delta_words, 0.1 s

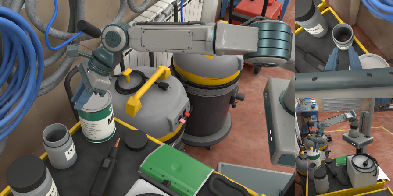R -195 604 586, -55 80 -23, -39 0 92, 20. Camera 1760, 0 71 71, 100 0 0

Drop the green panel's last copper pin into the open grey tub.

R right 21 up 16 away 9 tipaway 0
